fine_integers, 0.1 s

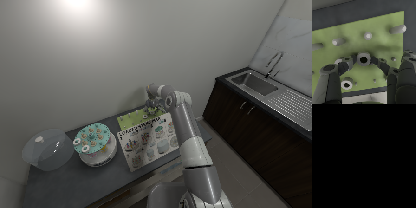R 791 174 44, 9 2 -100, 21 -98 0, 38, tips 0 -32 176, 30 113 167, 0 29 178, -30 117 164. Base. Camera 22 155 906, 71 -1 -70, -2 -100 0
79146,17439,4392,-31130,-3253,-1404,3831,0,-3248,17579,3034,11336,16654,0,2913,17790,-3035,11701,16369,0,0,0

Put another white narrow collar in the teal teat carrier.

78615,18202,6850,-31113,-3384,-1400,2331,0,-2672,17480,3034,11173,16743,0,2198,17623,-3034,11145,16821,19,1,4
